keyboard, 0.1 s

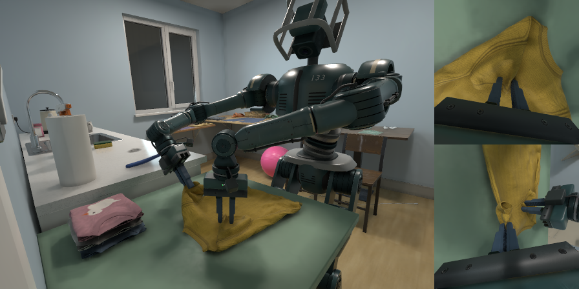R -101 268 609, 49 76 -43, 58 -65 -49, 3. L 8 324 512, -4 100 1, -99 -4 12, 19. Base. Camera 1182, -1 23 97, 100 5 0

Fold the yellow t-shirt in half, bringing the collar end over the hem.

R> z2 L> d1 x2
